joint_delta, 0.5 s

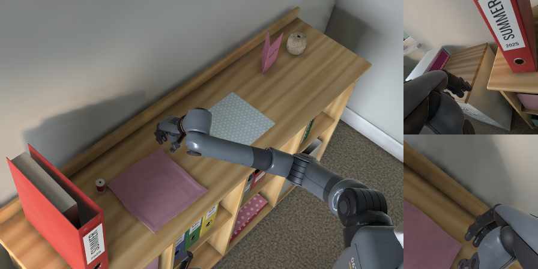R joints 11 52 7 91 26 -81 44, 555 -596 74, -1 0 -100, 69 -72 -1, 30, tips 17 23 124, 26 70 124, 6 70 125, -15 70 121. L joints 87 43 -68 85 -119 77 -117, 618 -12 175, 0 0 -100, -100 0 0, 96, tips 17 13 122, 29 -106 123, 6 -107 125, -18 -107 121. Torso joints 576. Camera 605 434 1421, -9 -62 -78, -99 3 10

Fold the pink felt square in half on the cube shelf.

R506493486483488519504499t500500500i500501500m500499500r500500500 L499499499500499499501500
